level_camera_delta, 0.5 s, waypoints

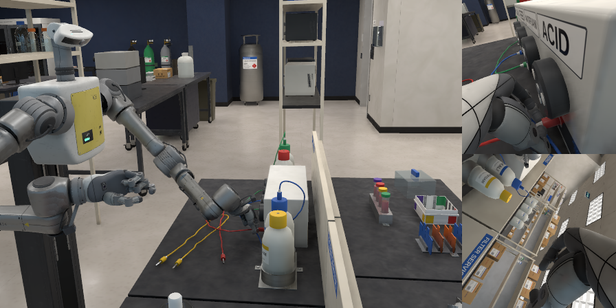R -207 362 965, 89 2 -46, 46 -10 88, 19, tips 16 26 122, 17 75 123, 7 47 80, -11 44 71. L 79 738 1552, 42 91 -5, -12 0 -99, 0, tips 18 -40 123, 20 -60 123, 7 -49 68, -11 -46 60. Base. Camera 772, -1 27 96, 100 3 0

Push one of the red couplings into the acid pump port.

R505502499500500501499t500501500i500500500m500500500r500500500 L501499499500501499500t502486495i501513494m500499500r500500500 B501500500
